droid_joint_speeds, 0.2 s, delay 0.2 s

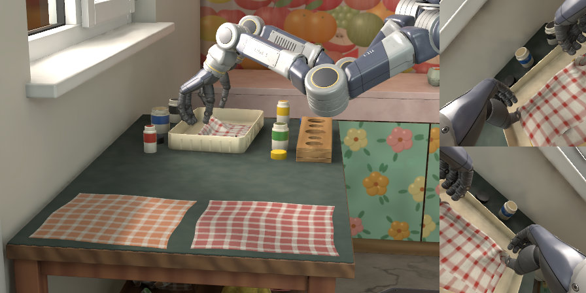R joints -37 61 47 69 -37 -80 -12, 642 -87 852, -7 -1 -100, 100 4 -7, 15, tips 15 32 124, 21 62 125, 4 62 126, -13 62 122, -28 64 110. L joints 18 68 -57 63 42 -76 22, 659 105 851, -8 2 -100, -98 20 8, 18, tips 15 -30 125, 21 -63 125, 4 -63 125, -13 -63 122, -27 -65 109. Torso joints 478. Base. Camera 368 1930 1278, 12 -96 -26, -99 -13 0

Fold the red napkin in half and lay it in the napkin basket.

[-0.22, -0.09, -0.03, 0.56, 0.05, -0.24, -0.17, 0.84, 0.000, 0.000, 0.000, 0.000, 0.000, 0.000, 0.000, 0.000, 0.000, 0.000, 0.000, 0.000, 0.000, 0.000, 0.000, 0.28, -0.03, -0.10, 0.71, -0.05, -0.25, 0.36, 0.82, 0.000, 0.000, 0.000, 0.000, 0.000, 0.000, 0.000, 0.000, 0.000, 0.000, 0.000, 0.000, 0.000, 0.000, 0.000, -0.002, 0.000, 0.000, 0.00]
